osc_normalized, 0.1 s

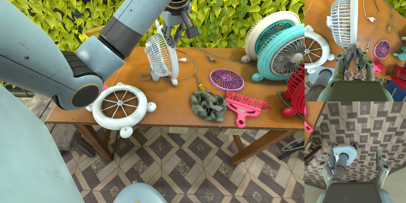R 517 -241 196, 0 0 -100, 0 -100 0, 104. L 505 351 238, 35 23 -91, 88 -42 23, 7. Camera 124 56 476, 43 46 -77, 73 -68 0

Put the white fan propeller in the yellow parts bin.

[0.000, -0.001, 0.000, 0.000, 0.000, 0.000, -1.00, 0.057, -0.005, 0.004, 0.003, 0.020, 0.091, 0.99]
